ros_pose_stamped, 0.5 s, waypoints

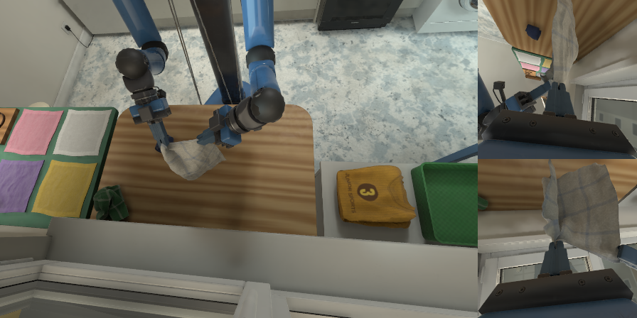R 583 -40 462, 72 21 -66, -27 96 1, 3. L 580 90 484, 14 -81 -57, 99 17 0, 2. Base. Camera 812 276 1028, -31 -14 -94, -8 99 -12
right_pose: {position: {x: 0.5832, y: -0.0398, z: 0.4619}, orientation: {x: -0.123, y: 0.904, z: 0.060, w: 0.406}}
right_gripper: {position: 0.0026}
left_pose: {position: {x: 0.5800, y: 0.0899, z: 0.4838}, orientation: {x: 0.571, y: 0.679, z: -0.298, w: 0.352}}
left_gripper: {position: 0.0019}
base: {forward: 0.0000, left: 0.0000, turn_left: 0.000}

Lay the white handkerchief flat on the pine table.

right_pose: {position: {x: 0.5840, y: -0.0361, z: 0.4560}, orientation: {x: -0.132, y: 0.903, z: 0.060, w: 0.403}}
left_pose: {position: {x: 0.5806, y: 0.0906, z: 0.4898}, orientation: {x: 0.569, y: 0.680, z: -0.298, w: 0.355}}
left_gripper: {position: 0.0051}
base: {forward: 0.0001, left: 0.0002, turn_left: 0.000}
